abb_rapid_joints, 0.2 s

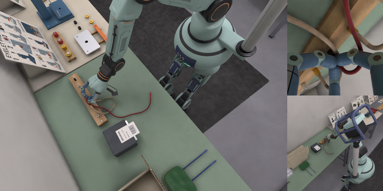R joints 14 44 110 -16 -31 3, 610 -132 46, 75 -6 -66, 66 6 75, 0, tips 0 -6 130, 8 5 133, -9 4 134. Torso joints 276. Base. Camera 602 326 856, -24 -33 -91, -76 65 -4
MoveAbsJ [14.2,43.7,110.1,-16.2,-31.1,2.9], vmax, fine, tool0;
g_MoveTo 0.3;
Set_thumb [0.0,-5.7,130.4];
Set_index [8.0,4.6,133.5];
Set_middle [-8.7,3.7,133.5];
Set_torso [276.3];
Set_base [0.0,0.0,0.0];

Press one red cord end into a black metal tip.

MoveAbsJ [14.2,43.4,110.1,-16.6,-30.1,3.3], vmax, fine, tool0;
g_MoveTo 20.3;
Set_thumb [0.0,-18.7,132.4];
Set_index [17.0,9.6,132.5];
Set_middle [-16.7,9.7,132.5];
Set_base [-0.2,-0.1,0.0];
